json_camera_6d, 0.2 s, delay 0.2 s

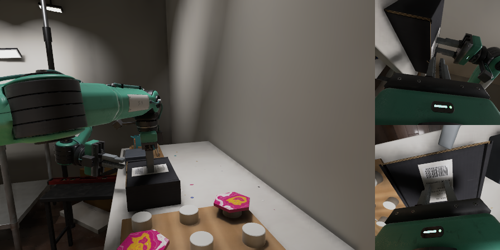R -120 134 772, 4 98 18, -23 -17 96, 36. L -218 125 780, 96 15 -24, 10 -97 -20, 10. Base. Camera 345, -3 -98 -17
{"right": {"position": [-0.120, 0.134, 0.772], "rotation": [-0.973, 0.078, -0.215, -0.226, -0.171, 0.959], "gripper": 0.036}, "left": {"position": [-0.218, 0.125, 0.780], "rotation": [0.261, -0.172, 0.950, 0.099, -0.974, -0.203], "gripper": 0.010}, "base": [0.000, 0.000, 0.000]}

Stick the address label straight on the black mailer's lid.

{"right": {"position": [-0.144, 0.128, 0.765], "rotation": [-0.974, 0.075, -0.215, -0.225, -0.172, 0.959], "gripper": 0.036}, "left": {"position": [-0.218, 0.125, 0.780], "rotation": [0.261, -0.172, 0.950, 0.099, -0.974, -0.203], "gripper": 0.010}, "base": [0.000, 0.000, 0.000]}
